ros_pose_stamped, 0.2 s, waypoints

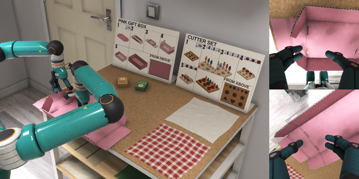R 497 -104 90, 5 6 -100, 48 87 8, 57, tips 0 -38 139, 12 36 139, -12 37 139. L 536 97 97, -1 -5 -100, 1 -100 5, 59, tips 0 38 136, 12 -38 138, -12 -38 138. Base. Camera -197 -973 897, 65 55 -53, 64 -76 0
right_pose: {position: {x: 0.4970, y: -0.1039, z: 0.0904}, orientation: {x: 0.250, y: 0.968, z: 0.034, w: 0.018}}
right_gripper: {position: 0.0572}
right_thumb: {thumb_x: 0.0000, thumb_y: -0.0378, thumb_z: 0.1388}
right_index: {index_x: 0.0115, index_y: 0.0364, index_z: 0.1390}
right_middle: {middle_x: -0.0115, middle_y: 0.0367, middle_z: 0.1392}
left_pose: {position: {x: 0.5363, y: 0.0973, z: 0.0972}, orientation: {x: 1.000, y: 0.006, z: -0.004, w: 0.027}}
left_gripper: {position: 0.0586}
left_thumb: {thumb_x: 0.0000, thumb_y: 0.0380, thumb_z: 0.1363}
left_index: {index_x: 0.0115, index_y: -0.0377, index_z: 0.1381}
left_middle: {middle_x: -0.0115, middle_y: -0.0379, middle_z: 0.1383}
base: {forward: 0.0000, left: 0.0000, turn_left: 0.000}

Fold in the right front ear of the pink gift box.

right_pose: {position: {x: 0.4828, y: -0.1212, z: 0.0883}, orientation: {x: 0.314, y: 0.948, z: 0.043, w: 0.023}}
right_gripper: {position: 0.0544}
right_thumb: {thumb_x: 0.0000, thumb_y: -0.0376, thumb_z: 0.1350}
right_index: {index_x: 0.0115, index_y: 0.0341, index_z: 0.1339}
right_middle: {middle_x: -0.0115, middle_y: 0.0343, middle_z: 0.1339}
left_pose: {position: {x: 0.5356, y: 0.0760, z: 0.0900}, orientation: {x: 1.000, y: 0.005, z: -0.003, w: 0.001}}
left_gripper: {position: 0.0629}
left_thumb: {thumb_x: 0.0000, thumb_y: 0.0407, thumb_z: 0.1405}
left_index: {index_x: 0.0115, index_y: -0.0397, index_z: 0.1411}
left_middle: {middle_x: -0.0115, middle_y: -0.0400, middle_z: 0.1412}
base: {forward: 0.0001, left: 0.0000, turn_left: 0.000}
